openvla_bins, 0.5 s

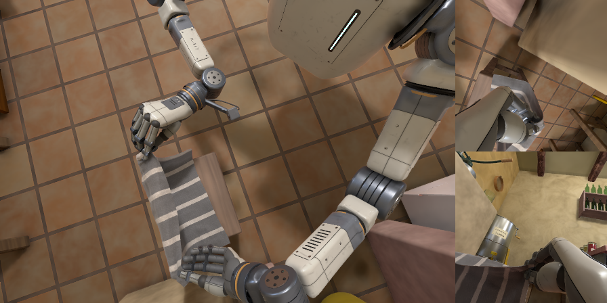R -177 1 517, -54 81 24, -43 -2 -90, 0, tips 16 48 123, 26 54 127, 6 44 124, -13 47 122, -28 49 109. L -84 248 480, -97 0 25, -24 -28 -93, 0, tips 14 -41 125, 23 -50 126, 4 -50 125, -12 -47 122, -28 -49 109. Camera 977, -1 -16 -99

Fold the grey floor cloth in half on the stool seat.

164 109 91 115 126 140 0 128 128 128 128 128 128 128 128 128 128 128 128 128 128 128 167 105 83 127 129 133 0 128 128 128 128 128 128 128 128 128 128 128 128 128 128 128
